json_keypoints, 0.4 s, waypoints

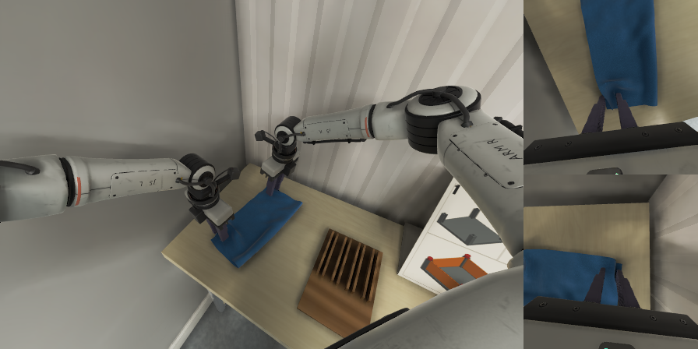R 595 -255 31, 15 7 -99, 43 -90 0, 26. L 498 -41 30, 3 -7 -100, -90 -44 0, 26. Base. Head -22 44. Camera 146 -31 586, 67 -27 -70, -38 -93 0
{"right": {"points": [577.4, -264.1, 149.1, 585.5, -234.6, 30.8, 605.4, -276.0, 30.7]}, "left": {"points": [494.4, -33.4, 149.5, 477.3, -51.3, 29.9, 518.6, -31.3, 29.8]}, "base": [0.0, 0.0, 0.000], "head": [-0.384, 0.769]}

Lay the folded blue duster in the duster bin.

{"right": {"points": [582.5, -275.2, 158.5, 590.6, -245.7, 40.2, 610.5, -287.1, 40.2]}, "left": {"points": [503.8, -23.4, 158.8, 485.8, -40.9, 39.2, 527.1, -20.9, 38.9]}, "head": [-0.387, 0.769]}
